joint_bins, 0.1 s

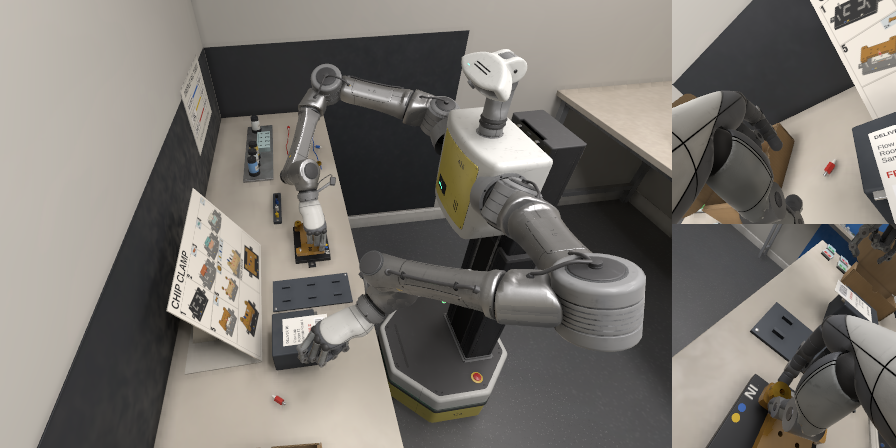R joints 95 49 -110 100 -43 28 121, 523 -9 53, 0 0 -100, -7 100 0, 4, tips 17 38 132, 17 69 133, 7 48 68, -11 46 60. L joints 114 95 -122 128 -144 58 -82, 564 418 144, 32 11 -94, -89 -32 -34, 34, tips 14 -16 125, 16 -86 127, 7 -47 80, -11 -43 71. Torso joints 726. Base. Camera 571 818 891, -9 -73 -67, -99 14 -2

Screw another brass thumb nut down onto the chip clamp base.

128 128 128 128 128 128 128 0 128 128 128 128 128 128 128 128 128 128 128 128 128 128 128 128 128 128 128 84 128 128 128 128 128 128 128 128 128 128 128 128 128 128 128 128
